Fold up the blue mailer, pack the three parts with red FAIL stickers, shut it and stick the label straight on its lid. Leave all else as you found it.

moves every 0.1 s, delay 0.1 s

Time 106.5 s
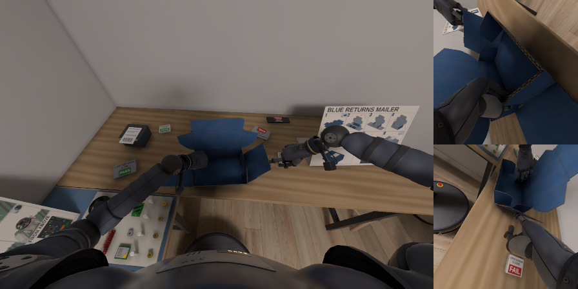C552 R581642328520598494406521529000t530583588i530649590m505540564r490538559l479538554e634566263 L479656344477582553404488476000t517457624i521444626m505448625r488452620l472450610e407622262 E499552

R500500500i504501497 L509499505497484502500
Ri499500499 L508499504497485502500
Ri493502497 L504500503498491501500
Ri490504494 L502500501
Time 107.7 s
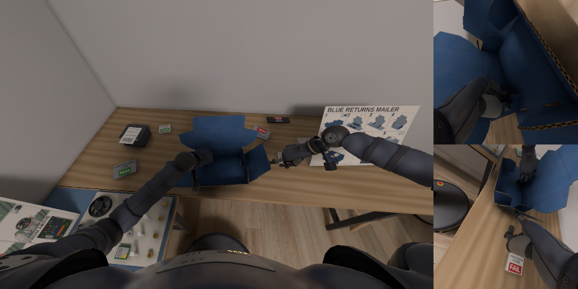C552 R581642328520598494407521529000t530583588i534645594m505540564r490538559l479538554e634566263 L481656345467583545409486460000t518457624i523444626m505448625r488452620l472450610e418626263 E499552

Ri499504494
R496499501500499501500i488506493
R485494504500497502500 Lt502463478i496523488
R475491507501496503500i488505493
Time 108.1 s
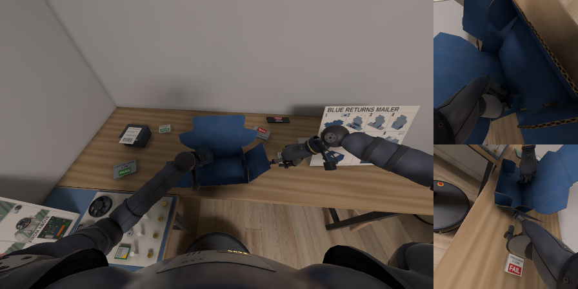C552 R576641329519598495405519526000t530583588i526649590m505540564r490538559l479538554e633566264 L481656345467583545409486460000t518457624i522444626m505448625r488452620l472450610e418626263 E499552

R469491506501497504500i489503493
R468494503501498505500i493502495
R468497500501499505500i502502497
R473500498501500505500i513502498 L500501499502500500500
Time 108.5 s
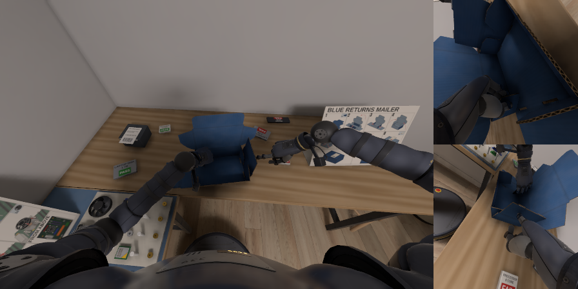C552 R563639330512599497404513524000t530583588i520649589m505540564r490538559l479538554e631569269 L481656345467583545409486460000t517457624i522444626m505448625r488452620l472450610e418626263 E499552

R484500499501500503500 L500504497507500500500
R494500499i512498502 L500506495510500501500
Ri511494507 L500507495508500501500
Ri506490511 L500508498504500500500
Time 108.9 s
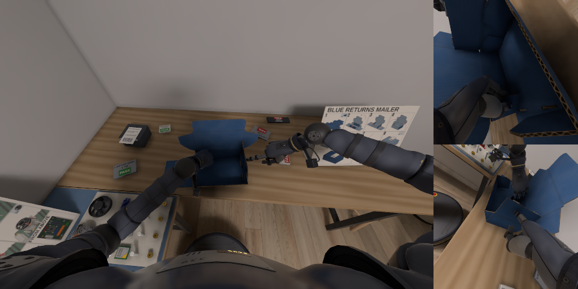C552 R560639330511599498404511524000t530583588i534648591m505540564r490538559l479538554e630570270 L482657344466577554410489459000t517457624i522444626m505448625r488452620l472450610e417627258 E499552

Ri498490512 L500509499
Ri491496505 L499510499
Ri491502499 L499510500
Ri495504496 Li498522490r501504498
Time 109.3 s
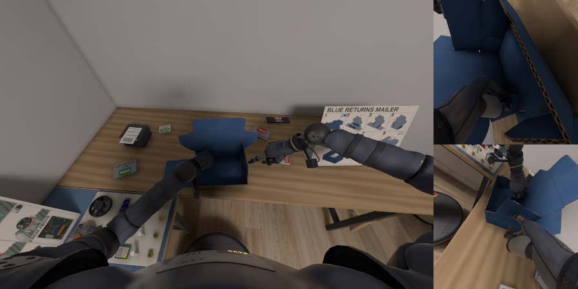C552 R560639330511599498404511524000t530583588i529640600m505540564r490538559l479538554e630570271 L482657344467576556409491459000t517457624i521445626m505449625r488452620l472450610e417628257 E499552

Ri498503497
hold
hold
hold
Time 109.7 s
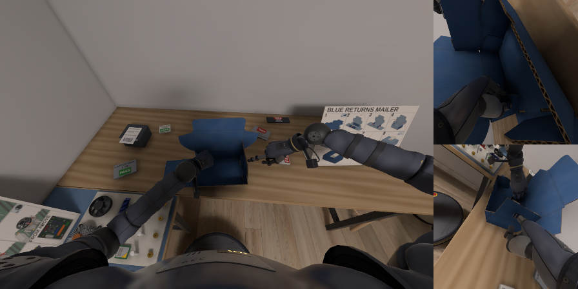C552 R560639330511599498404511524000t530583588i527643597m505540564r490538559l479538554e630570271 L482657345467576556409491459000t516457624i520444626m505448625r489452620l472450610e417628257 E499552

R500500502
R500500503
hold
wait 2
R500500499502504502500t496477523i497475520m500500525r500498523l502496518
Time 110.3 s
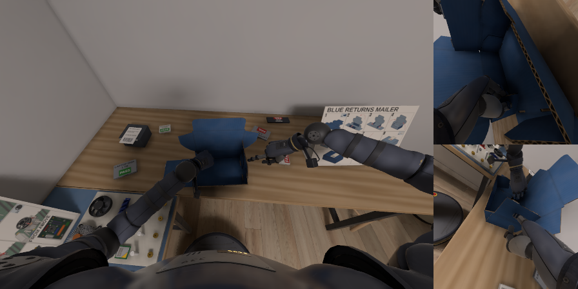C552 R561639330511599498404511524000t530583588i527643597m505540564r490538559l479538554e630570271 L482657345467576556409491459000t516457624i520444626m505448625r489452620l472450610e417628257 E499552

R500500496504508505500t489434537i494451528m499534558r498528557l499508544
R501499493507511507500t489435532i495457523m499547556r497550559l494537553
R501499492508513508500t489451515i497470509l492554536
R501499492509514508500t493472502i499485502r499529509l496544512
